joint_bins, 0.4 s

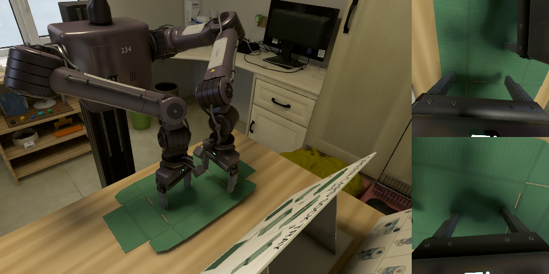R joints 106 11 -118 87 -66 17 151, 497 -34 814, 0 0 -100, 25 -97 0, 94. L joints 110 14 -123 79 -67 26 63, 545 88 847, -4 0 -100, -100 1 4, 106. Torso joints 629. Base. Camera 962 -339 1395, -62 55 -56, 65 76 3

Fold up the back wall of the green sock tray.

128 128 128 129 128 128 128 220 109 104 115 73 133 142 105 246 128 128 128 128
